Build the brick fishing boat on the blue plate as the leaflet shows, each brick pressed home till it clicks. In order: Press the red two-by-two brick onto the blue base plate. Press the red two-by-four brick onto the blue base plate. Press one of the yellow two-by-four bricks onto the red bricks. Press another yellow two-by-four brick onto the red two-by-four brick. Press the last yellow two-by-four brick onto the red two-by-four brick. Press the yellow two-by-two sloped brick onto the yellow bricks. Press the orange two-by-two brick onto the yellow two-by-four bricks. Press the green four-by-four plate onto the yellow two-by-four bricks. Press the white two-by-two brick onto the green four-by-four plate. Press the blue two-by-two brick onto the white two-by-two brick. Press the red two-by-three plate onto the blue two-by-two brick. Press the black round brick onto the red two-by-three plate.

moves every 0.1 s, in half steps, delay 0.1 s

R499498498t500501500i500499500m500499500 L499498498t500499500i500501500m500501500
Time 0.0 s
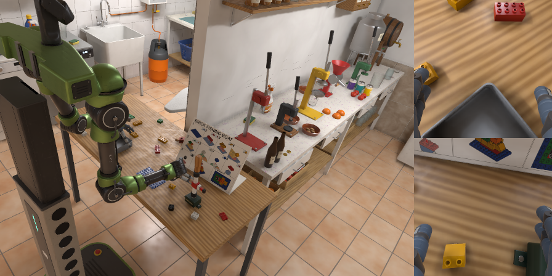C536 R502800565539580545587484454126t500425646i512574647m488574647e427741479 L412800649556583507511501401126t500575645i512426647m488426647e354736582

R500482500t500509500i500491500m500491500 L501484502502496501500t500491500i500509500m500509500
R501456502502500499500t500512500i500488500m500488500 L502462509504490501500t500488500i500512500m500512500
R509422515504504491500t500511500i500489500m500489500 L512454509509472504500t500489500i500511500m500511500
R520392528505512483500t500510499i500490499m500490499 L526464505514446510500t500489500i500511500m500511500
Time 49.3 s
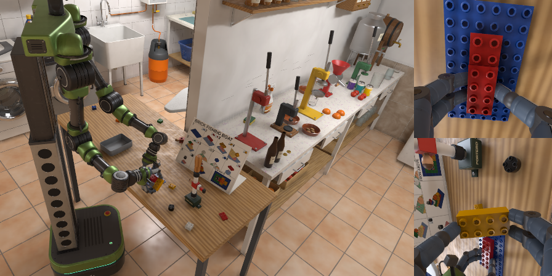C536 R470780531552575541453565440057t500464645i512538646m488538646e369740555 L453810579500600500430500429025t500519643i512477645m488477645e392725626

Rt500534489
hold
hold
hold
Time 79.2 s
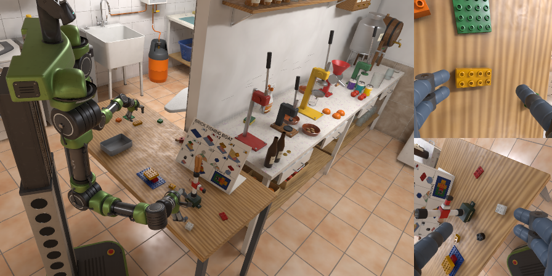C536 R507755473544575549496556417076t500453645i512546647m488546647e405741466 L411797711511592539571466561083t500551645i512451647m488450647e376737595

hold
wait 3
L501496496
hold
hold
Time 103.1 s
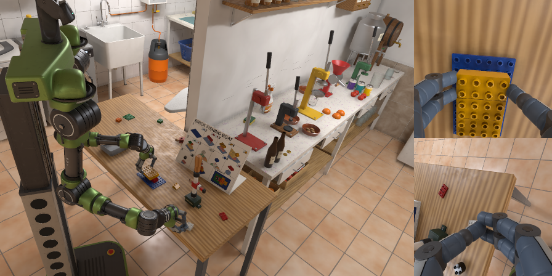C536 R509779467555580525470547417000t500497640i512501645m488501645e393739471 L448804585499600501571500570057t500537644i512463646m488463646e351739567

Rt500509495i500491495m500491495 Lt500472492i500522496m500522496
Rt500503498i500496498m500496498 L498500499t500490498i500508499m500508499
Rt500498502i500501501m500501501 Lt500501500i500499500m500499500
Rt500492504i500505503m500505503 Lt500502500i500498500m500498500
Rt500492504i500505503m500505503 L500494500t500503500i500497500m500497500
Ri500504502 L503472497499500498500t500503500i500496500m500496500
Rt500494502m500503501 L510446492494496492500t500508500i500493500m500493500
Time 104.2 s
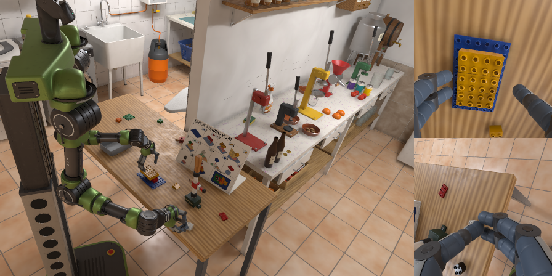C536 R509779467555580525470547417000t500495641i512502645m488502645e393739471 L454795582510599495564497576076t500547645i512454647m488454646e351739567

Rt500513492i500488493m500487493 L626482427486468467500
Rt500506497i500493497m500493497 L628502428495472478500
Rt500501500i500498500m500498500 L623512433502472484500
Rt500495503i500503502m500503502 L609512439505472487500
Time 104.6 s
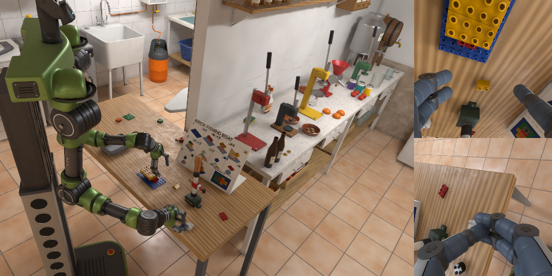C536 R509779467555580525470547417000t500499639i512499644m488499644e393739471 L472791572530595489549494587077t500547645i512454647m488454647e364741569

Rt500492503i500505502m500505502 L579518457505478487500
Rt500493503 L552526474503484488500
Rm500504501 L524522488
L509512496500496494500
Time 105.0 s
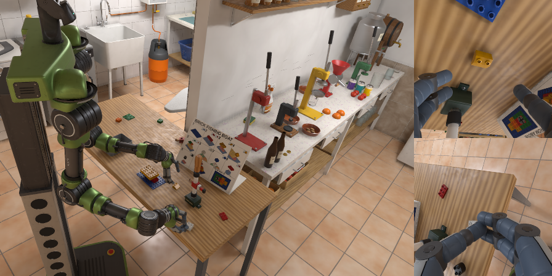C536 R509779467555580525470547417000t500496641i512502646m488502646e393739471 L490794562538593497535489593077t500547645i512454647m488454647e379741566

Rt500504498i500496498m500496498
Rt500517491i500486493m500486493
Rt500527483i500478487m500477487
Rt500523485i500481488m500481488
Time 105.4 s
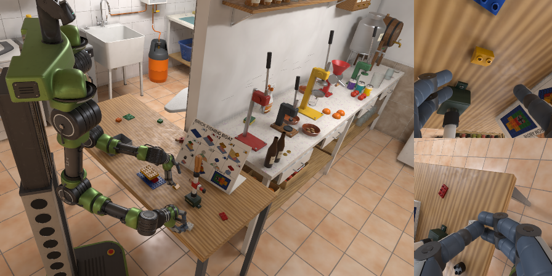C536 R509779467555580525470547417000t500495641i512502645m488502645e393739471 L493797561541591498532488594077t500547645i512454647m488454647e380740565

Rt500513493i500487493m500487493 L500502500502500509500t500491500i500508500m500508500
Rt500507497i500493497m500493497 L504506501503500521500t500488500i500511500m500512500
Rt500501500i500498499m500498499 L510512503503500538500t500488500i500511500m500512500
Rt500495502i500502501m500503501 L516520502501500550500t500497500i500502500m500502500
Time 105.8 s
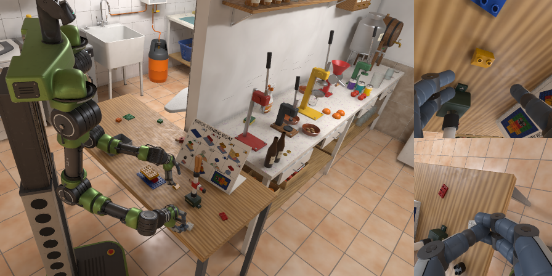C536 R509779467555580525470547417000t500499639i512499644m488499644e393739471 L493797561539592498532488594069t500543645i512457647m488457647e383740565

Rt500492503i500505502m500505502 L516532502502502554500t500490499i500508499m500507499
L514544502501502550500t500497500i500504500m500504500
L508550500501500535500t500496500i500505500m500505500
L502550501501500521500t500489498i500509499m500509499
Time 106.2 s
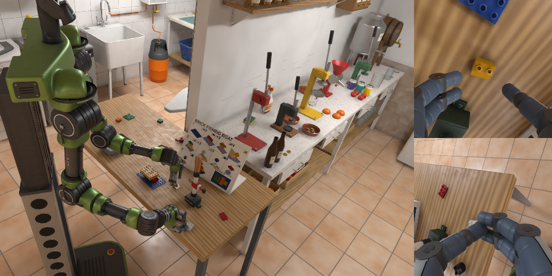C536 R509779467555580525470547417000t500495641i512503646m488503646e393739471 L495803562509600500535497594047t500531645i512467647m488468646e400736562

Rt500504499i500496499m500496499 L498540501t500499500i500501500m500501500
Rt500517492i500486493m500486493 Li500500499
Rt500527483i500478486m500478486 L498508501t500505501i500498500
Rt500523485i500481488m500480488 Li500499500
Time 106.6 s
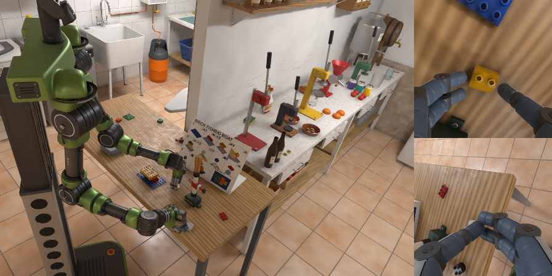C536 R509779467555580525470547417000t500495642i512502646m488502646e393739471 L495810562499600500535500594040t500528645i512471646m488471646e407733561

Rt500514492i500487493m500487493
Rt500506497i500493497m500493497 Lt500501500
Rt500501499i500498499m500498499 Lt500496500i500504500m500504500
Rt500495502i500502501m500502501 L496500501m500505500
Rt500492503i500505502m500505502 L496500501499498498500t500495500i500505500
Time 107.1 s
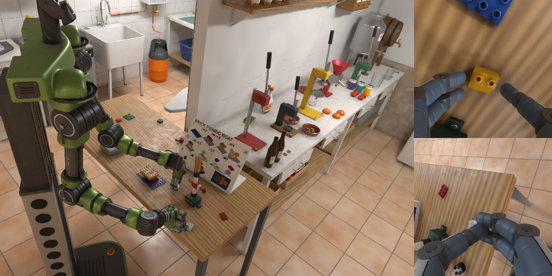C536 R509779467555580525470547417000t500498640i512500644m488500645e393739471 L495810562499600500535500594041t500529645i512472646m488471646e407733561

Lt500495500i500504500m500505500
R498498501i500504502 L498500499t500496500i500504500m500505500
Ri500502501 Lt500496500i500504500m500505500
Rt500504499i500496499m500496499 L498496499t500496500i500504500m500505500
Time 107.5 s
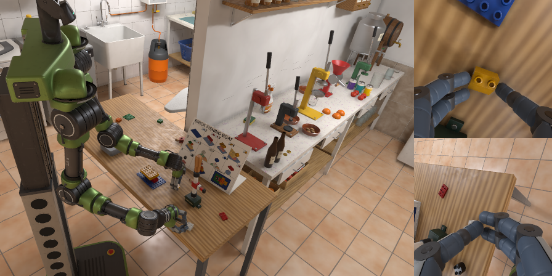C536 R509779467555580525470547417000t500492642i512504646m488504646e393739471 L495811562500600500534500594031t500524645i512476646m488476646e407734561

Rt500517492i500486493m500486493 L496474501500502500500t500496500i500504500m500505500
Rt500527483i500477486m500478486 L485454502t500496499i500503499m500503499
Rt500523485i500480488m500480488 L452444508499510498500t500488496i500510497m500508497
Rt500514492i500487493m500487493 L415448515499516496500t500480491i500517494m500513495
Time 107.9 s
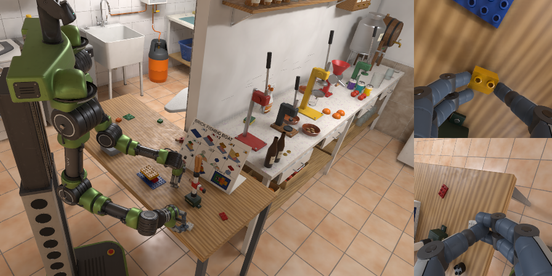C536 R509779467555580525470547417000t500500639i512499644m488499644e393739471 L494806562501600500535500594025t500521645i512477647m488482646e405734561

Rt500506497i500493497m500493497 L387450520501518498500t500479491i500519493m500514495
Rt500501500i500498499m500498499 L379448522500518500500t500480492i500523492m500511496
Rt500495502i500502501m500502501 L385448522501516502500t500483493i500527490m500504499
Rt500492503i500505502m500505502 L404454518501512502500t500483493i500528490m500500501
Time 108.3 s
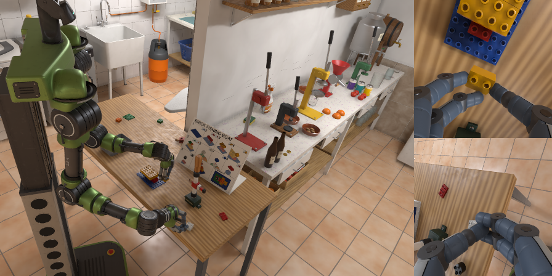C536 R509779467555580525470547417000t500498640i512500645m488500645e393739471 L477798565502600499545500590014t500516643i512475647m488495641e386740565

L434480514501508502500i500529489
Rm500504502 L463506509
Rm500502501 L483518504499502502500
Rt500504499i500496499m500496499 L492516500
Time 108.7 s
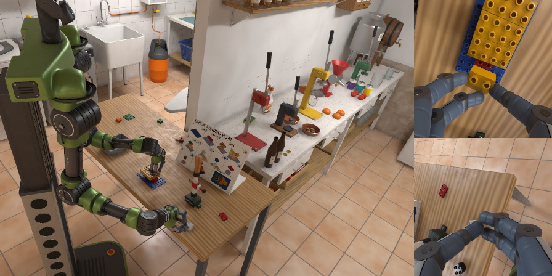C536 R509779467555580525470547417000t500491642i512504646m488505647e393739471 L466795567501600500549499587014t500516643i512475647m488495642e373741567

Rt500517492i500486493m500486493
Rt500527483i500478486m500477486 L496504499m500498502
Rt500523485i500481488m500480488
Rt500514492i500487493m500487493
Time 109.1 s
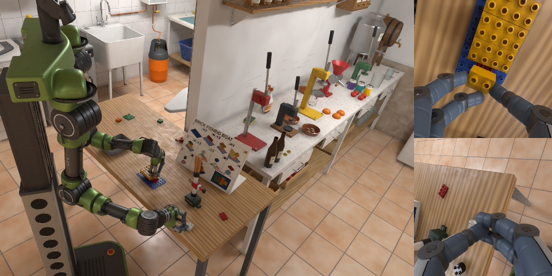C536 R509779467555580525470547417000t500500639i512499644m488499644e393739471 L466796567500600500549500587014t500516643i512475647m488495642e372741567

Rt500507496i500493496m500493496
Rt500501500i500498499m500498499
Rt500495502i500502501m500502501
Rt500492503i500505502m500505502
Ri500504502m500504502 L499498502494500498500
L502498507486498498500i500530488m500498501
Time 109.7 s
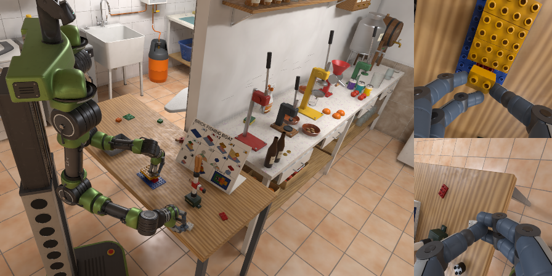C536 R509779467555580525470547417000t500497640i512501645m488501645e393739471 L466797567500600500549500587014t500516643i512475647m488495642e372741567

Rt500496502 L503500511478496496500
Rt500510496i500491496m500491496 L503500511478494498500
Rt500522487i500482489m500482489 L502502509482496497500
Rt500527482i500477486m500477486
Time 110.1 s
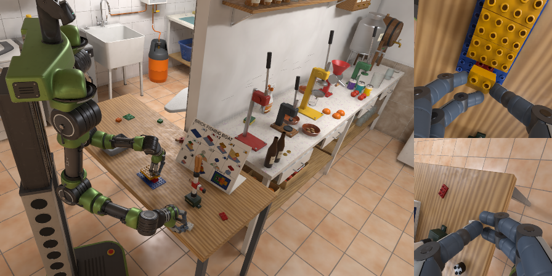C536 R509779467555580525470547417000t500493642i512503646m488503646e393739471 L467797568501599490547508588014t500516643i512475647m488495642e372741568

Rt500518488i500484490m500484490
Rt500509495i500491495m500491495 L496500501498500499500
Rt500503499i500496499m500496499 Lt500484493i500530487m500497501
Rt500498502i500501501m500501501
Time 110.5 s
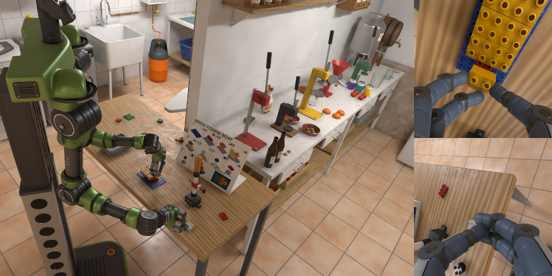C536 R509779467555580525470547417000t500500638i512499643m488499643e393739471 L467797569502599485546512588014t500516643i512475647m488495642e371741568

Rt500492504i500505503m500505503
Rt500492503i500505502m500505502
hold
L499502498502498501500
